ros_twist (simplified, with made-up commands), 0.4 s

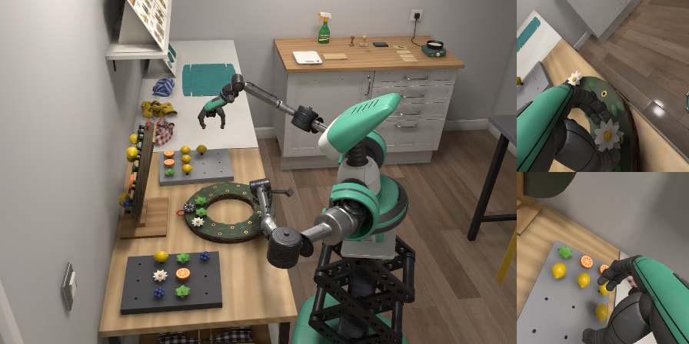R 692 -239 239, 0 0 -100, 98 20 0, 62, tips 15 8 124, 24 85 126, 6 85 126, -10 40 66, -21 39 59. L 377 64 73, 2 -1 -100, -14 99 -1, 40, tips 15 -18 124, 24 -72 125, 6 -74 125, -10 -42 56, -22 -41 51. Base. Camera 34 1542 1271, 21 -81 -56, -97 -26 2

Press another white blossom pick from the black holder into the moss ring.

right_twist: {linear: {x: 0.000, y: 0.000, z: 0.000}, angular: {x: 0.00, y: 0.00, z: 0.00}}
right_gripper: {position: 0.062}
right_thumb: {thumb_x: 0.000, thumb_y: 0.000, thumb_z: 0.000}
right_index: {index_x: 0.000, index_y: 0.000, index_z: 0.000}
right_middle: {middle_x: 0.000, middle_y: 0.000, middle_z: 0.000}
right_ring: {ring_x: 0.000, ring_y: 0.000, ring_z: 0.000}
right_little: {little_x: 0.000, little_y: 0.000, little_z: 0.000}
left_twist: {linear: {x: 0.004, y: -0.003, z: -0.011}, angular: {x: 0.00, y: 0.00, z: 0.00}}
left_gripper: {position: 0.026}
left_thumb: {thumb_x: 0.000, thumb_y: 0.000, thumb_z: 0.000}
left_index: {index_x: 0.000, index_y: 0.000, index_z: 0.000}
left_middle: {middle_x: 0.000, middle_y: 0.000, middle_z: 0.000}
left_ring: {ring_x: 0.000, ring_y: 0.000, ring_z: 0.000}
left_little: {little_x: 0.000, little_y: 0.000, little_z: 0.000}
cmd_vel: {linear: {x: 0.000, y: 0.000}, angular: {z: 0.000}}
